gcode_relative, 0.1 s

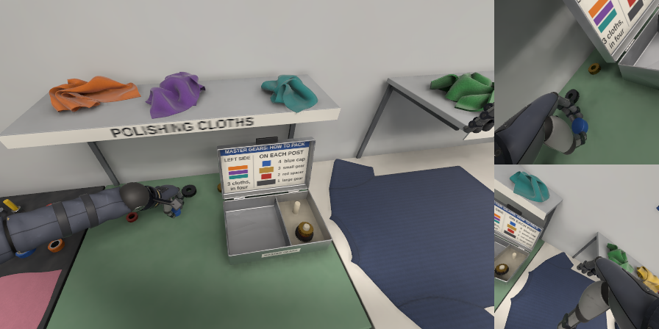R 428 -435 448, 0 0 -100, 100 0 0, 96, tips 15 -12 123, 21 106 124, 4 106 125, -13 107 122, -28 104 102. L 569 245 60, 0 0 -100, -98 21 0, 23, tips 15 -27 124, 24 -65 125, 5 -67 125, -10 -41 57, -21 -40 52. Head 0 43. Camera 133 0 679, 73 0 -68, 0 -100 0

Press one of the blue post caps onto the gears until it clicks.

T2 G91 G1 X-10.6 Y-13.5 Z9.0 A-0.2 B-0.1 C-1.1 S8.9
